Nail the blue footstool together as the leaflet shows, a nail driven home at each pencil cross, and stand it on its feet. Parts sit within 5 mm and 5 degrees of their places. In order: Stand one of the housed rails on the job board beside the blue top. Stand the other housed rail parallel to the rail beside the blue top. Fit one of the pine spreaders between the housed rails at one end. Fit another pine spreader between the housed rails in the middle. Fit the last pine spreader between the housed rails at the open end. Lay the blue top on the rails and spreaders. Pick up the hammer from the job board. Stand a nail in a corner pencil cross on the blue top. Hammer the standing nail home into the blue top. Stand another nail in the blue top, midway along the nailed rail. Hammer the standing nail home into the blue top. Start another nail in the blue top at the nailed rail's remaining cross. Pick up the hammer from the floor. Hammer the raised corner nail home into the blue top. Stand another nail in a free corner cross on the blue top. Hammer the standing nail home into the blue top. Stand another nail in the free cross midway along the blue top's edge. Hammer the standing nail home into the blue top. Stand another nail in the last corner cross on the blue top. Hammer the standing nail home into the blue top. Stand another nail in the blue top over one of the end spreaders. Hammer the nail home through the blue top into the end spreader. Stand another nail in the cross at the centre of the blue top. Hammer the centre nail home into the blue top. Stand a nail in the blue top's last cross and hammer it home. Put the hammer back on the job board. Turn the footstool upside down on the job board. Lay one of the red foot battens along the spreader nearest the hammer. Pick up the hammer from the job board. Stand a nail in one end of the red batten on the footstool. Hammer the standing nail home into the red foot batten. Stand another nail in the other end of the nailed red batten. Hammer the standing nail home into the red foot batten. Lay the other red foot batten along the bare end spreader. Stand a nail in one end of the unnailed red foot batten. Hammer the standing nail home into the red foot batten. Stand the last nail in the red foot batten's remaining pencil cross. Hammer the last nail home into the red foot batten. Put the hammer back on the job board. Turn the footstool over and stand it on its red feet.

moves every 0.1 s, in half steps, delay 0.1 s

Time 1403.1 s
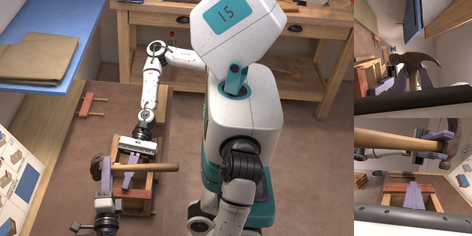C542 R473755443478532408403499523000e496709576 L460737448489484598481404482031e541756369

L509352481528498542500e479510519
L507320477538500547500
L508426491512502519500
L492614515478500471500
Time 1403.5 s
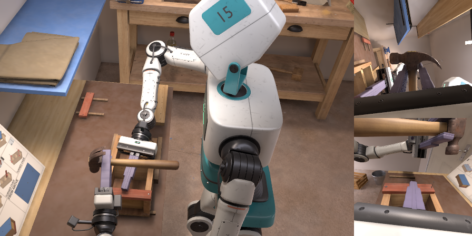C542 R473755443478532408403499523000e496709576 L462715446494469595501405469030e537757371

L483736526453498439500e532484469
L496572508488500481500e513494489
L510340480530500543500e477510520
L516300476537500551500e468510525
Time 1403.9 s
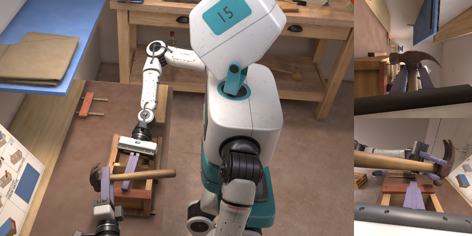C542 R473755443478532408403499523000e496709576 L461724447491474596494404474030e539757370

L510430491512500517500
L490620514480500469500
L481738527453500437500e531484471
L496574508488500481500e511494488
